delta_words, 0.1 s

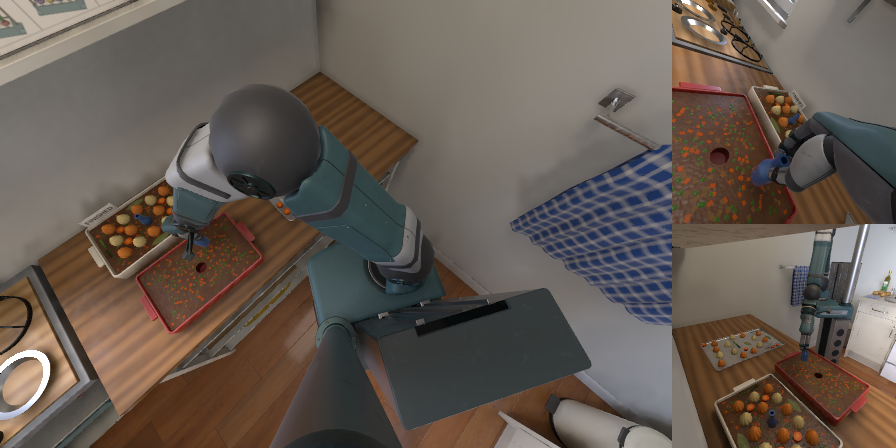R -424 634 205, -5 100 -2, -97 -5 24, 11, tips 15 31 124, 21 58 125, 4 55 126. Base. Camera 790, 0 93 36, 100 0 0

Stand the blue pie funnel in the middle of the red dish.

R left 19 up 1 near 44 ccw 4 close 11t501513496i499492497m501495498 B500500500
